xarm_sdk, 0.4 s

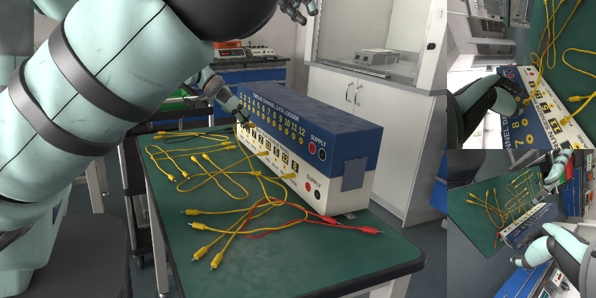R 499 -98 452, 46 -39 -80, 0 90 -44, 8, tips 13 25 105, 13 54 105, 6 37 63. L 537 258 170, 63 12 -77, -23 97 -4, 0, tips 6 -35 102, 21 -47 105, 6 -38 52. Base. Camera 255 -554 458, 24 89 -39, 97 -26 -1
right.set_servo_cartesian([499.1, -98.3, 452.4, -151.4, 24.1, -167.3])
right.set_gripper_position(84)
right.move_thumb(12.9, 24.5, 104.7)
right.move_index(12.7, 53.5, 105.5)
right.move_middle(5.5, 36.6, 62.9)
left.set_servo_cartesian([536.8, 258.3, 169.7, -177.0, 39.8, -164.5])
left.set_gripper_position(0)
left.move_thumb(5.7, -34.8, 102.2)
left.move_index(20.9, -47.3, 105.1)
left.move_middle(5.8, -38.1, 52.3)
base.move(0.0, 0.0, 0.0)

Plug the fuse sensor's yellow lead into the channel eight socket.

right.set_servo_cartesian([499.3, -98.0, 452.3, -151.3, 24.1, -167.3])
right.set_gripper_position(81)
right.move_thumb(13.0, 24.5, 104.7)
right.move_index(13.0, 53.9, 105.8)
right.move_middle(5.5, 37.3, 62.3)
left.set_servo_cartesian([554.5, 267.1, 171.3, -176.1, 39.9, -172.8])
left.set_gripper_position(3)
left.move_thumb(13.0, -39.9, 100.8)
left.move_index(15.3, -38.9, 101.6)
left.move_middle(5.8, -37.4, 53.0)
base.move(0.0, 0.1, 0.0)
